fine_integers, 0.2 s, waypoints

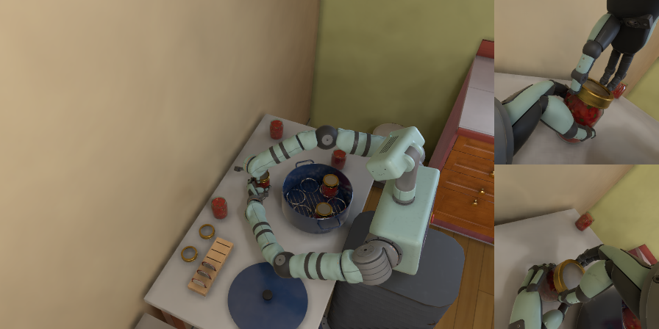R 609 -92 933, 1 0 -100, 6 -100 0, 58, tips 12 5 105, 18 75 105, 3 75 105. L 606 -94 880, -23 -92 -33, -97 24 0, 60, tips 12 -5 104, 18 -76 105, 3 -77 105. Base. Camera 105 937 2345, 32 -57 -76, -90 -44 -4
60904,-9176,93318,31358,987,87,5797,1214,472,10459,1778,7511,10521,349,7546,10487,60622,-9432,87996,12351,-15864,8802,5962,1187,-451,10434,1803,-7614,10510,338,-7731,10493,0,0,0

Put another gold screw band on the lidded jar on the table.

60941,-9133,93251,31345,1259,68,4335,1314,1472,10459,1678,6811,10521,349,7146,10487,60651,-9463,88011,12364,-15861,8810,4458,1512,-3193,10114,1777,-5690,10413,353,-6897,10421,1,11,0
